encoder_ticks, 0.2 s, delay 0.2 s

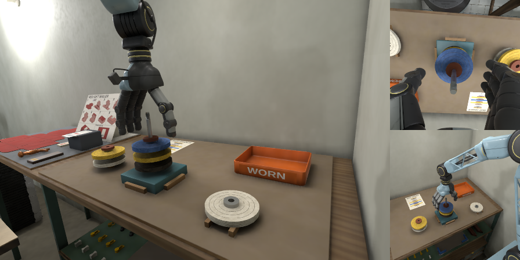R joints 5 19 20 111 -8 52 -71, 632 113 167, 0 0 -100, 2 100 0, 138, tips 0 -82 176, 30 79 179, 0 79 178, -30 80 179. Torso joints 478. Base. Camera 230 -311 278, 81 54 -22, 54 -84 -7
2108,2264,2271,3308,1958,2634,1242,138,0,-82,176,30,79,179,0,79,178,-30,80,179,478,0,0,2048

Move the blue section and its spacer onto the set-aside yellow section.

2102,2288,2266,3325,1945,2595,1253,114,0,-69,176,30,66,178,0,65,178,-30,67,178,478,0,0,2048
